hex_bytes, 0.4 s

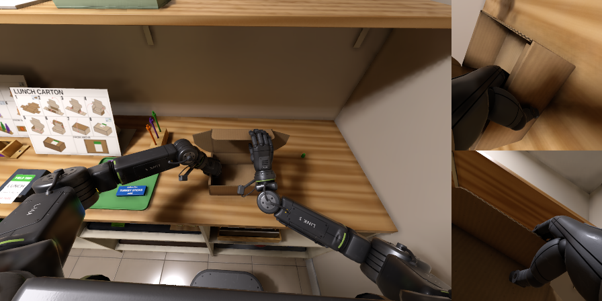R 86 406 388, -19 15 97, 2 -99 15, 41, tips 12 13 105, 18 66 106, 3 67 105, -11 67 102, -24 71 92. L -57 604 372, -10 95 28, -98 -13 12, 3, tips 14 -30 103, 18 -46 105, 3 -45 105, -10 -43 101, -22 -42 91. Base. Head 3 50. Camera 632, 0 77 64, 100 0 0

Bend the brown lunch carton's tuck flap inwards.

81C7067B29857FD8877A7800800800800800800800800800800800800800800800800800800800800800FFF7F480880F8008008008008008007F97F4807800800800800800800800800
